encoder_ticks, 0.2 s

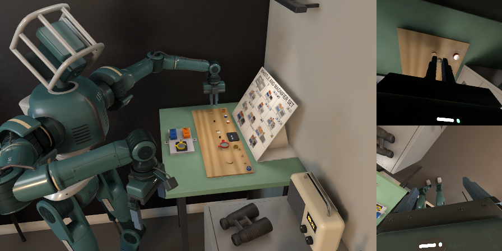R joints 111 43 -97 89 -75 98 -133, 495 -223 260, 0 0 -100, 0 -100 0, 110. L joints 99 91 -113 60 97 -78 89, 305 711 67, 0 0 -100, 86 51 0, 13. Torso joints 464. Base. Camera 871 -718 904, -38 75 -54, 90 43 -4
3307,2534,950,3061,1195,3160,529,110,3178,3083,764,2732,3147,1160,3059,13,464,0,0,2048

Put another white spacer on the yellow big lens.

3307,2534,950,3061,1195,3160,529,110,3203,3166,784,2948,3073,1137,3176,11,464,0,0,2048
